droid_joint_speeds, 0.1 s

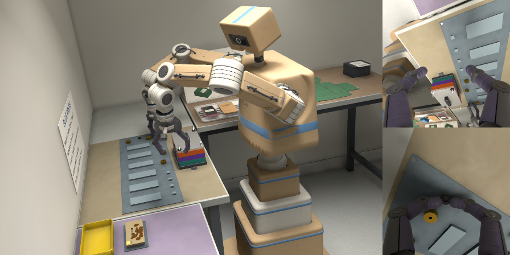R joints 113 35 -126 81 -68 19 14, 463 -352 9, 0 0 -100, -52 85 0, 11, tips 0 -14 131, 0 13 131. L joints 134 24 -121 86 -69 47 -42, 430 198 182, -6 -23 -97, 96 -27 0, 68, tips 0 43 146, 0 -42 147. Torso joints 395. Base. Camera 509 1498 810, -11 -92 -39, -98 17 -12

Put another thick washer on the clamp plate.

[0.38, -0.01, -0.06, 0.26, -0.12, 0.19, 0.05, 1.00, 0.000, 0.000, 0.000, 0.000, 0.000, 0.000, 0.01, 0.00, 0.00, 0.00, -0.01, 0.01, 0.00, 0.45, 0.000, 0.000, 0.000, 0.000, 0.000, 0.000, -0.004, 0.000, 0.000, 0.00]
